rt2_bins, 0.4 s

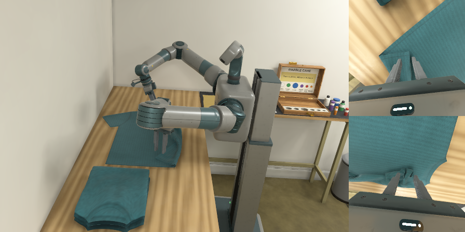R 474 -295 101, -37 -2 -93, 6 -100 0, 49. L 404 145 57, 0 0 -100, 91 -42 0, 36. Base. Camera 294 1627 977, 3 -90 -44, -100 -6 6

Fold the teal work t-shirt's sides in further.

0 107 126 122 129 108 128 204 128 128 120 128 128 128 183 128 128 128
